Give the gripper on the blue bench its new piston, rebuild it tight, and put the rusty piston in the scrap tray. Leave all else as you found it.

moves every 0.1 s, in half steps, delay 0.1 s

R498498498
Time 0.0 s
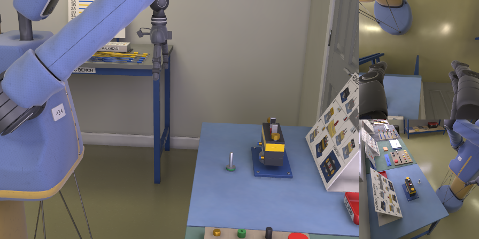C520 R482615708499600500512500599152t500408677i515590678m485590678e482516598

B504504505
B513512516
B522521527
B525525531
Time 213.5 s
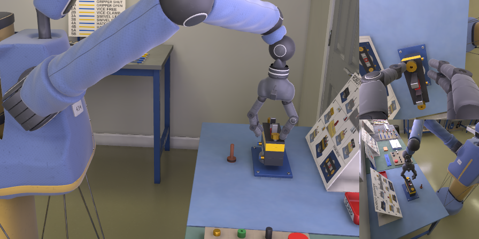C520 R570636593494600503407493536053t500457678i515533678m485533678e498525513

R465498494t500513498
R466498498t500515497
R473498497t500517497
R511496489t500514497
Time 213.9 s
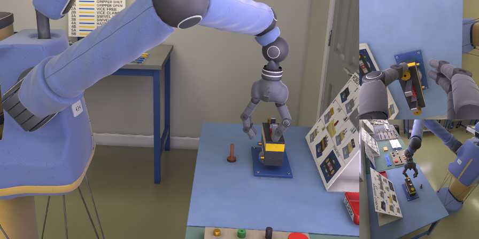C520 R564636591494600503408493538041t500469676i515533678m485533678e496525509

R548498482t500506500i500496500m500497501e514504517
R561502503497500494500t500503501i500495500m500496500e522500536
R550504533494500487500t500500502i500495500m500496500
R526500531i500495500m500495500
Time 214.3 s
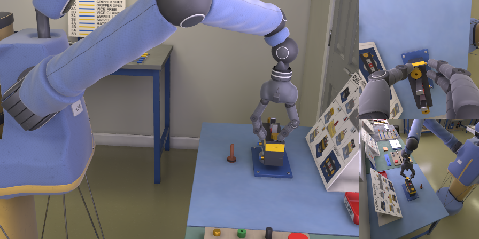C520 R575637592497600501407497537031t500475676i515528678m485529678e499525515

R506498513t500498501i500496500m500495500
Rt500501500i500499500m500501500
R498498500500500498500t500506498i500496499m500497499
R498498504500492498500t500501500i500499500m500498500
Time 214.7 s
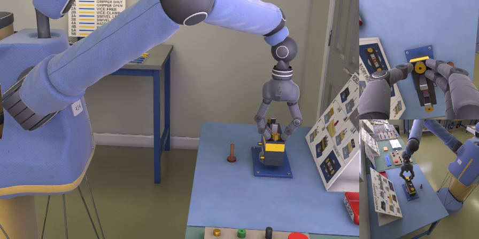C520 R576637593499600500407499537027t500476676i515525678m485527678e500525516

R499498506500458498500t500499500
R496496504500422500500t500497501e494482515
R496496504500402500500
R498496504500398498500
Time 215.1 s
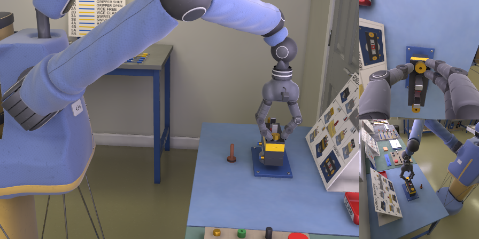C520 R576636594500600500401500490027t500475677i515524678m485524678e498521519

R496498502500396498500e488474521
R496496502500402500500
R498496504500434500500
hold
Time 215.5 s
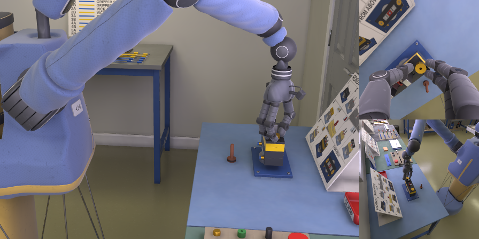C520 R576637594499600500428500431027t500475677i515524678m485524678e496516523

R498498500500496498500
Rt500502500i500497500m500497500
Rt500507498i500494499m500495499
Rt500502500i500498500m500498500
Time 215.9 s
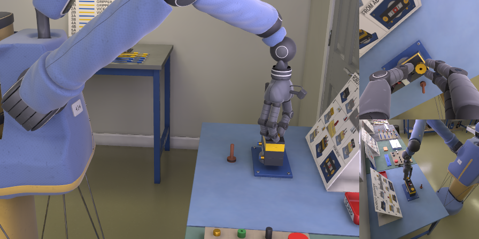C520 R576637594500600500429500430025t500476677i515523678m485523678e495516522

Rt500508497i500494498m500494498
R498496502500506500500t500501501i500501500m500498500
R500496502500538500500t500509497i500491497m500492498e517526486
R500496502500576500500t500522490i500481493m500482493
